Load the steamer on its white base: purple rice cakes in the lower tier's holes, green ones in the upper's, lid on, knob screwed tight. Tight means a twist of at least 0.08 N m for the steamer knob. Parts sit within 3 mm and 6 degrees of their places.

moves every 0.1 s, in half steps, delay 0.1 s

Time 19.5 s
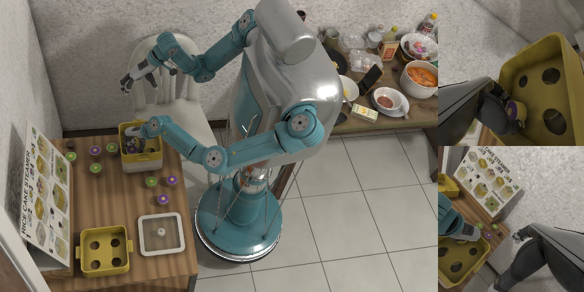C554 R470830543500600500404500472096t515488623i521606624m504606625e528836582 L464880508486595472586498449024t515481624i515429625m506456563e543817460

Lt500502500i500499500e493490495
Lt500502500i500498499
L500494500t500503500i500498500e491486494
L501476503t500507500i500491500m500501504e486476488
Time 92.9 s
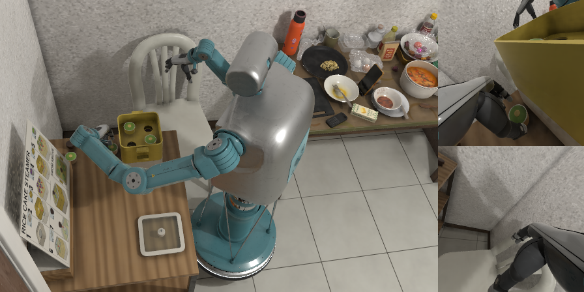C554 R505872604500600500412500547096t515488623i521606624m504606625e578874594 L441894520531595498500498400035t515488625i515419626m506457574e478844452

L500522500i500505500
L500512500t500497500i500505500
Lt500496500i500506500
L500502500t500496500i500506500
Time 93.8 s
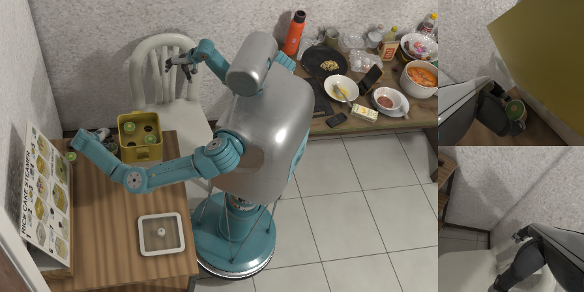C554 R505872604500600500412500547096t515488623i521606624m504606625e578874594 L441897520531595498500498400025t515483624i515429625m506457574e478846453

Li501511498m500500497
Lt501487498i501512498m500500497
Lm500500497
L500496500m500500497
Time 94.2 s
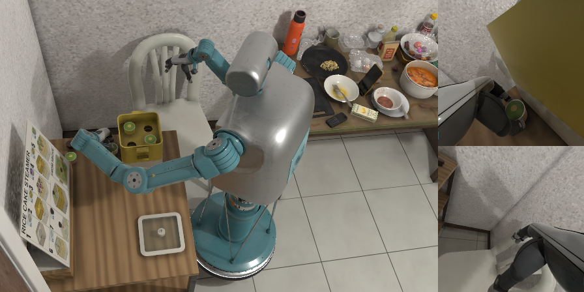C554 R505872604500600500412500547096t515488623i521606624m504606625e578874594 L441897520531595498500498400024t515482624i515429626m506457570e478846453

L500476500
L500452500500498500500i502512497m500500497
L495428498500492500500
L490412497500486500500m500500497
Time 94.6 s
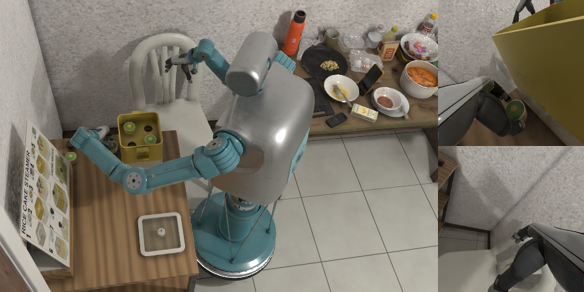C554 R505872604500600500412500547096t515488623i521606624m504606625e578874594 L441890520531595499502498400024t515482624i515430626m507457566e477843450

L486402497500478500500
L484400498500470500500
L487400499501466497500m500499499
L492398501501466497500e489462474
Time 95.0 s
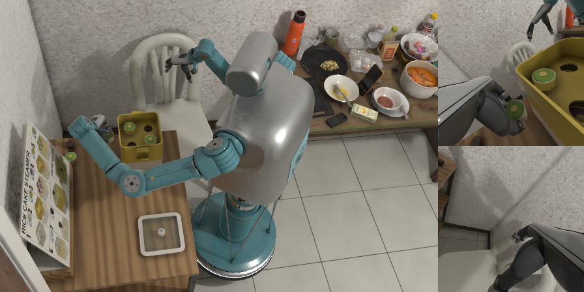C554 R505872604500600500412500547096t515488623i521606624m504606625e578874594 L438869520530595504520498402024t515482624i515430625m507457564e475837444

L505402507500466500500
L522408512500466500500
R500500500 L551432520500466500500
L577458525500466500500
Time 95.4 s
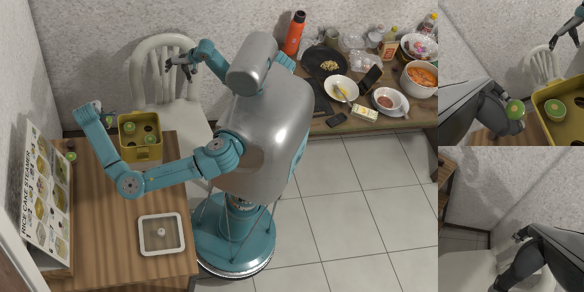C554 R505872604500600500412500547096t515488623i521606624m504606625e578874594 L441849522528595512544498410024t515482624i515430625m507456563e474831439

L593486522501466497500
L600502517501464497500
L600510513499464498500
L595512511499466498500
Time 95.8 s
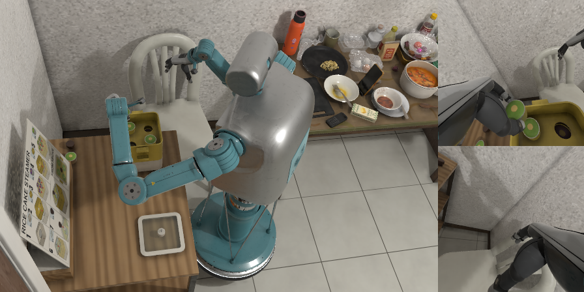C554 R505872604500600500412500547096t515488623i521606624m504606625e578874594 L460847527524595519566499425024t515482624i515430625m507456563e476833434

L579510509501472497500
L558508504501478497500
L533504502500486500500
L516502502500494500500
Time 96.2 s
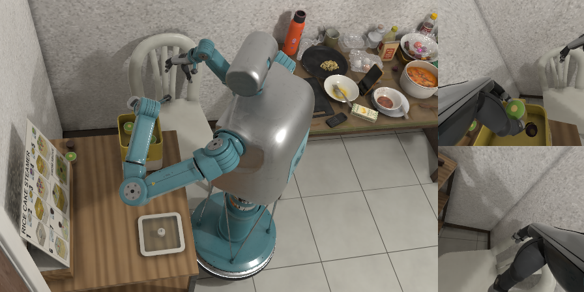C554 R505872604500600500412500547096t515488623i521606624m504606625e578874594 L474848528520595524579498438024t515482624i515430625m507456563e476835436

hold
L500500500499500498500
L500500500
hold
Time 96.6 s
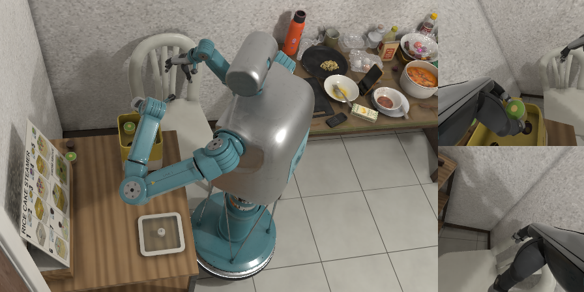C554 R505872604500600500412500547096t515488623i521606624m504606625e578874594 L476849529520595524580498441024t515482624i515430625m507456563e476835437

hold
hold
L501524497
L503550497
L503562497
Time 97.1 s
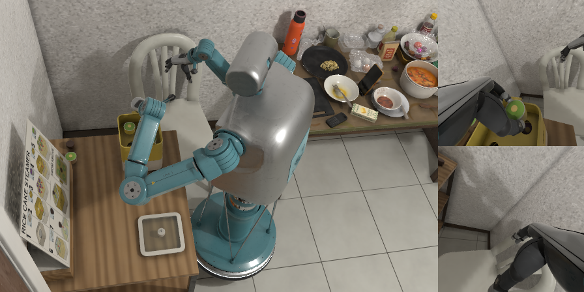C554 R505872604500600500412500547096t515488623i521606624m504606625e578874594 L477852528520595524580498440024t515482624i515430625m507456563e478838435

L501560497
L500546500
L500532500
L500522500
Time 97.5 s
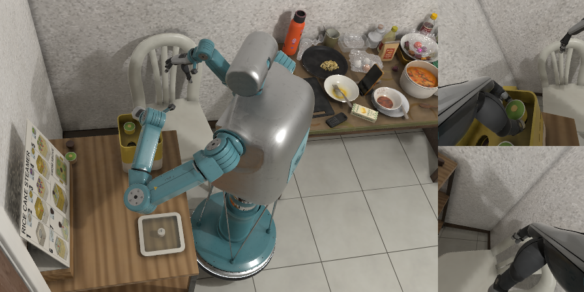C554 R505872604500600500412500547096t515488623i521606624m504606625e578874594 L477863528520595524580498440024t515482624i515430625m507456563e481842432

L500514500
L500508500
Lt502487498m500499499
L500500500
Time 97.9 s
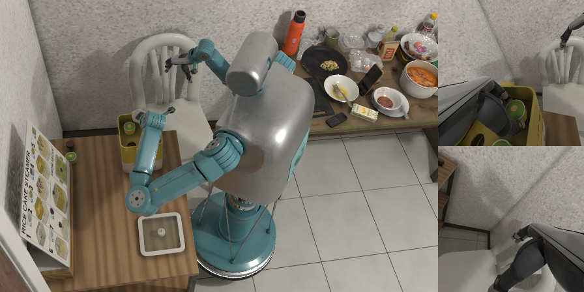C554 R505872604500600500412500547096t515488623i521606624m504606625e578874594 L477866528520595524580498440024t515482624i515430625m507456563e482843432

hold
Lt501490499i501509498
L500500500500498500500t500497500i500503500
Lt500501500i500499500
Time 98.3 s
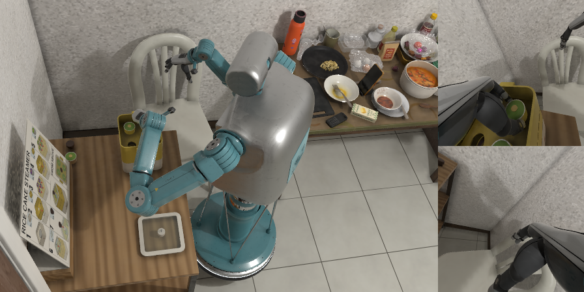C554 R505872604500600500412500547096t515488623i521606624m504606625e578874594 L477866528520595524580498441025t516482624i515430625m506455562e482843432

L500500500t500501500i500499500
L500500500500502500500t500502500i500498500
L500498500t500502500i500498500
L497494499t500505500i500493500m500501502
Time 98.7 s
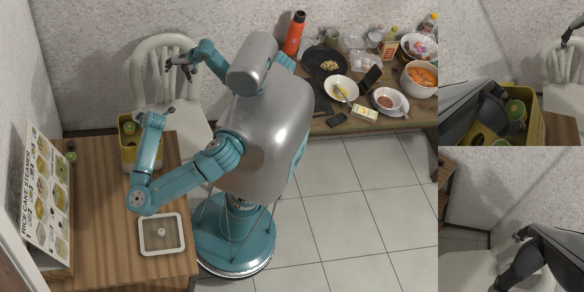C554 R505872604500600500412500547096t515488623i521606624m504606625e578874594 L477866528520595524580498440028t516484624i515427626m506455562e482843432

L491478493498500501500t500509500i500488500m500502506
L479460487495500504500t500506500m500502507
L462448475492500507500m500501507
L444446464489500509500m500500506
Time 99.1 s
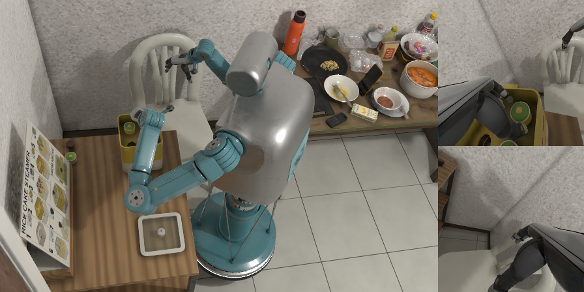C554 R505872604500600500412500547096t515488623i521606624m504606625e578874594 L474860526518596522580498440040t515491624i515416626m506457569e480838431

L431450457487498510500
L423456454485498511500m500499503e489452483
L416468454485500511500
L412482458485500511500
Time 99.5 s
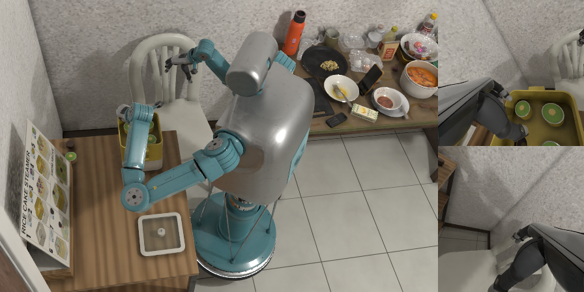C554 R505872604500600500412500547096t515488623i521606624m504606625e578874594 L458850516511599512581498441041t516492624i515415626m506457574e478829428

L409506464485498511500
L410528470484498513500
L416548478484500513500
L422562484486500512500
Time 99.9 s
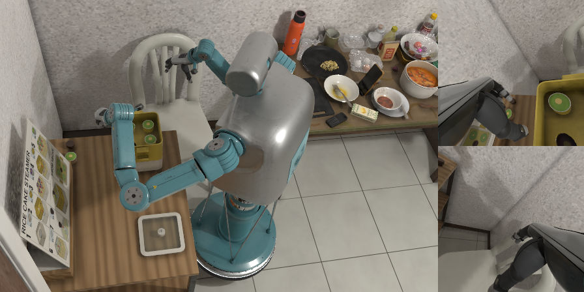C554 R505872604500600500412500547096t515488623i521606624m504606625e578874594 L441851509504600502581498442041t516492624i515415626m506456574e477828427

L428570493486498512500
L430576498484498513500
L430578503484500513500
L432578504486500512500
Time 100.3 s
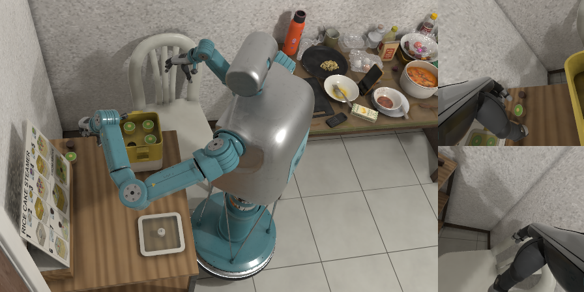C554 R505872604500600500412500547096t515488623i521606624m504606625e578874594 L424865506496599490582498443041t516492624i515415626m506456574e477832432

L433576506486500512500
L436572507486500512500
L445558507487500512500
L459542506489500511500
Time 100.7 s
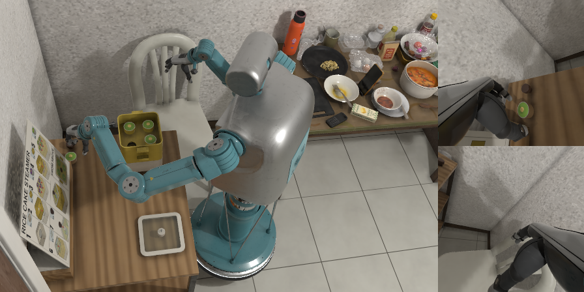C554 R505872604500600500412500547096t515488623i521606624m504606625e578874594 L408883506488597478582497443041t516492624i515415626m506456574e475837444

L476524504494500507500
L489512505497500503500
hold
hold
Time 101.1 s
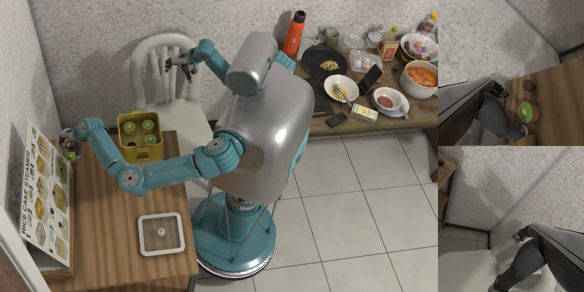C554 R505872604500600500412500547096t515488623i521606624m504606625e578874594 L403887506485595474582498443041t516492624i515415626m506456574e475838448

hold
hold
hold
L500522500t499495500i500504500
L500544500e504510505
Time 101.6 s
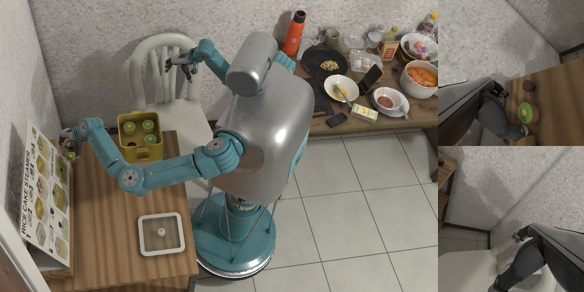C554 R505872604500600500412500547096t515488623i521606624m504606625e578874594 L403887507484595474582498443041t516492624i515415626m506456574e475838448

L500546500i500504500
L500534500t500496500i500505500
L502522499i500505500
L500512500t500497500i500505500
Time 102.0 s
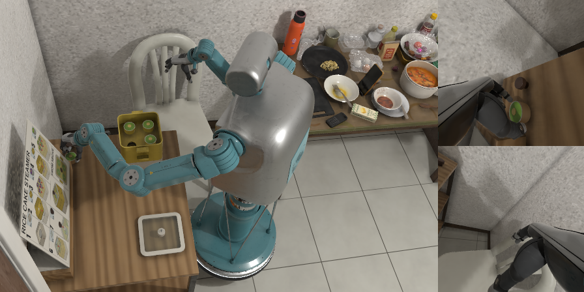C554 R505872604500600500412500547096t515488623i521606624m504606625e578874594 L403896507484595474582498443033t515486624i515421626m506456574e476841449

Lt500496500i500506500
Lt500496500i500506500
Lt500496500i500506500
Lt501500500i500503500
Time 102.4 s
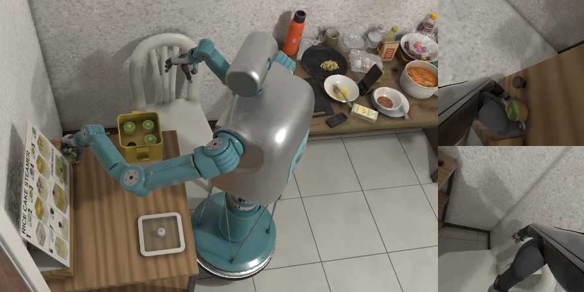C554 R505872604500600500412500547096t515488623i521606624m504606625e578874594 L403897507484595474582498443026t515483625i515427626m507456574e476841450

Lt501496499i501505499m500500499
Lt501491499i501509498m500500497
Lt500487498i501512497
Lm500500497
Lt500487498i501512498m500500497
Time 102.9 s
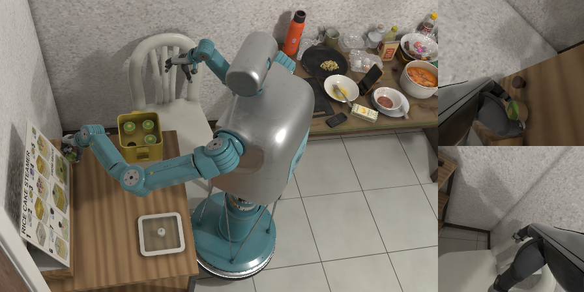C554 R505872604500600500412500547096t515488623i521606624m504606625e578874594 L403897507484595474582498443024t515482624i515429625m507456572e476841449

Lt501487498m500500497
L501496502m500500497
L503476501
L506450500500498500500i502512497m500500497
L517426500
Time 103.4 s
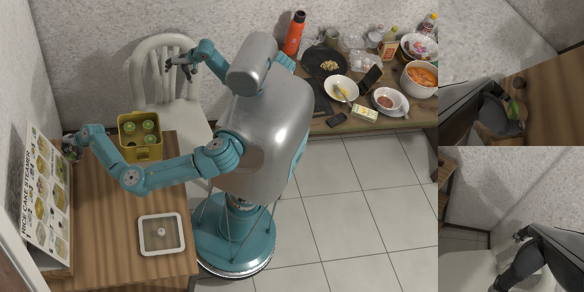C554 R505872604500600500412500547096t515488623i521606624m504606625e578874594 L403894507484595474582498444024t515482624i515429626m507456567e475839448

L530412501500498500500
L544410502500498500500m500500497
L553412502500496500500
L561416501e495470476
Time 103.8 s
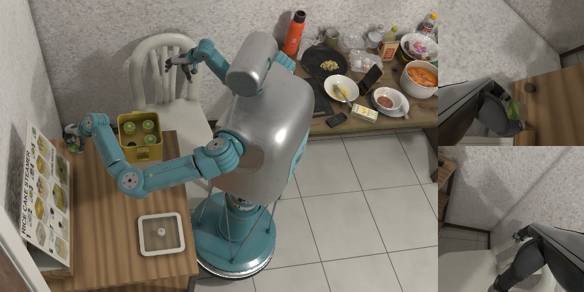C554 R505872604500600500412500547096t515488623i521606624m504606625e578874594 L409878507484595474583499445024t515482624i516429625m507456565e475836443

L569420500499498498500
L575426499499498498500
L581432502
L583436503499498498500
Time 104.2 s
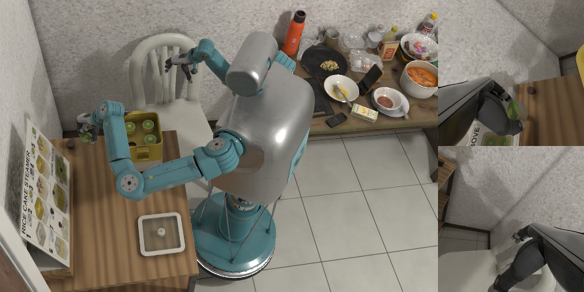C554 R505872604500600500412500547096t515488623i521606624m504606625e578874594 L424861507484595474584499446024t515482624i516429625m507456563e474830439

L587442501499496498500
L591448502e491480510
L594456503e489464509
L596470502497498499500e487452510
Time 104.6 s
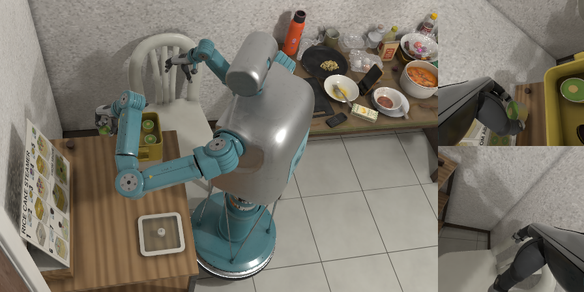C554 R505872604500600500412500547096t515488623i521606624m504606625e578874594 L442848507485595474585499448024t515482624i516430625m507456563e473827439

L593486501e489450509
L570508502499496498500e492466507
L542524502e496482506
L520524501e498490501
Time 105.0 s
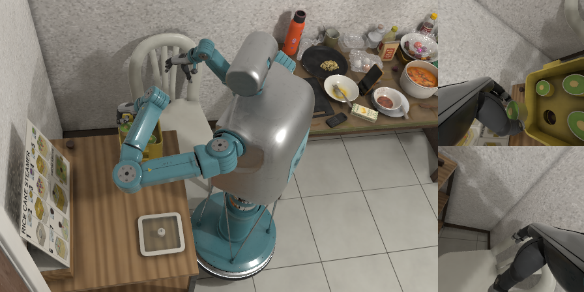C554 R505871604500600500412500547096t515488623i521606624m504606625e578873594 L460845508485595473586500449024t515482624i516430625m507456563e471818440

L509512501e499490498
Le499492498
hold
L500502500499500498500
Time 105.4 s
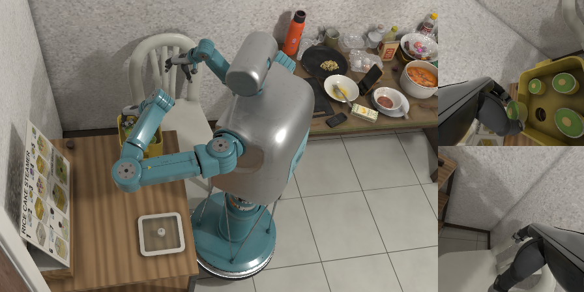C554 R505871604500600500412500547096t515488623i521606624m504606625e578873594 L463848508485595473586499450024t515482624i516430625m507456563e470816440

hold
hold
hold
L500526500e501496493
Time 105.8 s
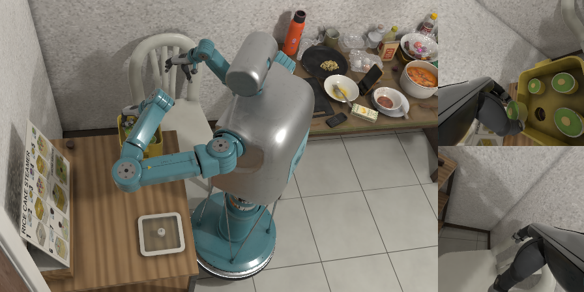C554 R505872604500600500412500547096t515488623i521606624m504606625e578874594 L463848508486595472586498450024t515482624i516430625m507456563e470816440

L501552497e504504488
L501562497e505518491
L501560497e506524493
L500548500
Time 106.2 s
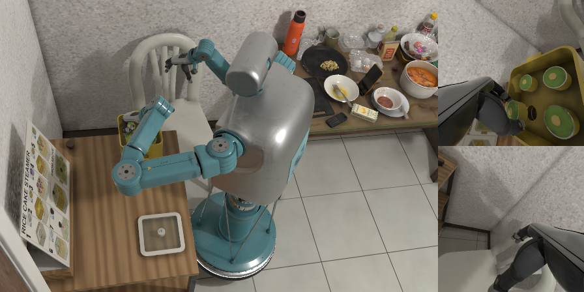C554 R505872604500600500412500547096t515488623i521606624m504606625e578874594 L464859508486595472586498450024t515482624i516430625m507456563e471817438

L500532500
L500520500t503487498m500499500
L500514500
L500508500
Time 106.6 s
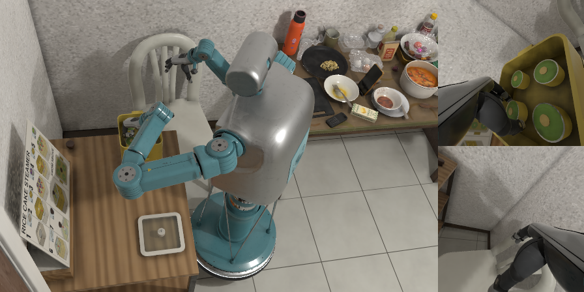C554 R505872604500600500412500547096t515488623i521606624m504606625e578874594 L464866507486595472586498450024t516482624i516430625m507456563e472821438

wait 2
L500502500500498500500t500493499i500506499
Lt501500500i500501500
Lt500501500i500499500
L500500500500502500500t500502500i500498500
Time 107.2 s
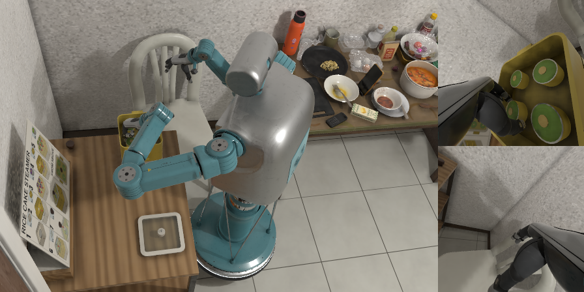C554 R505872604500600500412500547096t515488623i521606624m504606625e578874594 L464866508486595472587498450025t516482624i515429625m507455563e472821438

Lt500502500i500498500
L500492500t500503500i500497500
L500472500t500507500i500491500m500501504
L499450498t500505500i500491500m500502507
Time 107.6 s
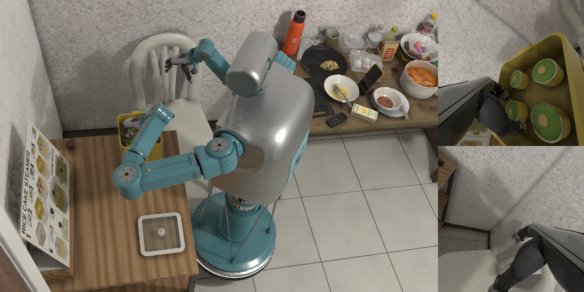C554 R505872604500600500412500547096t515488623i521606624m504606625e578874594 L464866508486595473586498450029t516485624i515426626m507455563e472821438

L499432492500502500500t500503500m500502508
L497426486502506499500m500500506
L498450490m500499504
Lm500499503
